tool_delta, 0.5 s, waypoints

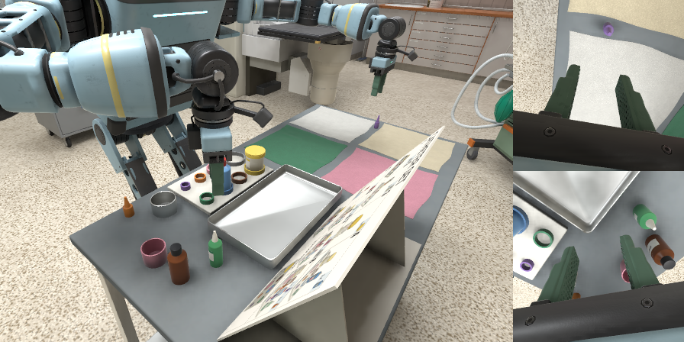R -68 327 473, -1 100 1, 21 1 -98, 46. L 449 337 1084, 0 100 0, -63 0 -78, 40. Base. Camera 472, 1 54 84, 100 -3 0

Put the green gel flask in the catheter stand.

R486564505500500458503 L500501500500499499500 B500500500
